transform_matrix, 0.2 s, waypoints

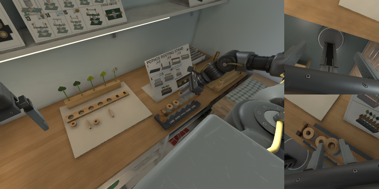R 380 -578 1063, 43 37 -82, 65 -76 0, 34. L 379 75 1349, 0 0 -100, 0 -100 0, 110. Base. Head -40 46. Camera 111 -52 1616, 53 -45 -72, -64 -77 0
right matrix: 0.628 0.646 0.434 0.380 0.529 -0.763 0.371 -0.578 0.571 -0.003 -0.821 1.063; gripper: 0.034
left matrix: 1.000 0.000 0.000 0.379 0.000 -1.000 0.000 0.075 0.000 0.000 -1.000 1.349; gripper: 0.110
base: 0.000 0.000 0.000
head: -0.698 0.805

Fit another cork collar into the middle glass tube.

right matrix: 0.630 0.646 0.431 0.372 0.531 -0.763 0.369 -0.588 0.567 -0.003 -0.824 1.037; gripper: 0.026
left matrix: 1.000 0.000 -0.001 0.380 0.000 -1.000 0.000 0.075 -0.001 0.000 -1.000 1.349
